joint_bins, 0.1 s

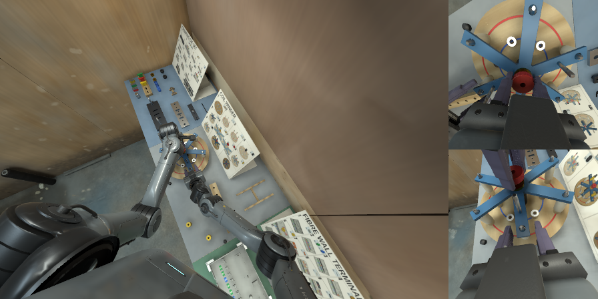R joints 28 -11 -100 56 11 -27 47, 326 296 109, 43 64 -64, 83 -56 0, 46. L joints 0 1 16 92 32 -92 64, 393 399 136, 1 0 -100, 92 39 1, 42. Torso joints 681. Base. Head 29 68. Camera 210 28 969, 33 18 -93, 48 -88 0

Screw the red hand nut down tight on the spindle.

128 127 128 127 128 128 128 125 127 127 133 129 109 128 101 88 128 128 128 128 128 128
